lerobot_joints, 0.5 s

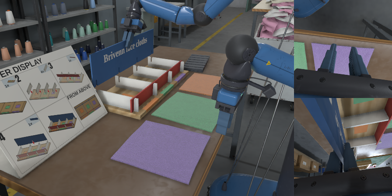R joints 32 35 70 34 -101 -78, 623 -412 208, 32 44 -84, -81 59 0, 10. L joints 3 -5 119 3 -111 -41, 402 221 129, 6 -5 -100, 64 77 0, 30. Torso joints 757. Base. Camera 708 812 527, -13 -89 -44, -99 15 -1
{"right_j1.pos": 32.1, "right_j2.pos": 35.1, "right_j3.pos": 70.4, "right_j4.pos": 33.7, "right_j5.pos": -100.6, "right_j6.pos": -78.1, "right_grip.pos": 11, "left_j1.pos": 3.0, "left_j2.pos": -5.3, "left_j3.pos": 119.2, "left_j4.pos": 3.2, "left_j5.pos": -110.8, "left_j6.pos": -41.5, "left_grip.pos": 32, "t1.pos": 757.2, "forward.pos": 0.0, "left.pos": 0.0, "turn_left.pos": 0.0}

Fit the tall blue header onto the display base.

{"right_j1.pos": 32.2, "right_j2.pos": 35.0, "right_j3.pos": 68.6, "right_j4.pos": 33.6, "right_j5.pos": -99.3, "right_j6.pos": -79.6, "right_grip.pos": 0, "left_j1.pos": 3.0, "left_j2.pos": -5.4, "left_j3.pos": 119.3, "left_j4.pos": 3.2, "left_j5.pos": -110.8, "left_j6.pos": -41.5, "left_grip.pos": 32, "t1.pos": 757.4, "forward.pos": 0.1, "left.pos": -0.1, "turn_left.pos": 0.0}
